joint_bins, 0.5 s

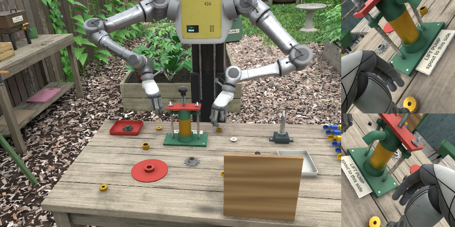R joints 58 62 -81 115 -140 44 -128, 517 -158 116, 0 0 -100, 85 53 0, 39, tips 14 23 134, 26 78 136, 6 78 135, -11 44 71. L joints 27 50 -71 122 6 -62 65, 490 141 57, 0 0 -100, -93 37 0, 39, tips 14 -23 134, 26 -78 136, 7 -79 135, -11 -43 71. Torso joints 841. Base. Camera 1781 307 754, -86 -27 -44, -26 96 -7

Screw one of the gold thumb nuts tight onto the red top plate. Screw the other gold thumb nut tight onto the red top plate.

112 115 126 110 109 118 130 96 128 128 128 128 128 128 128 128 128 128 128 128 128 128 128 128 128 128 128 97 128 128 128 128 128 128 128 128 128 128 128 128 128 128 128 128
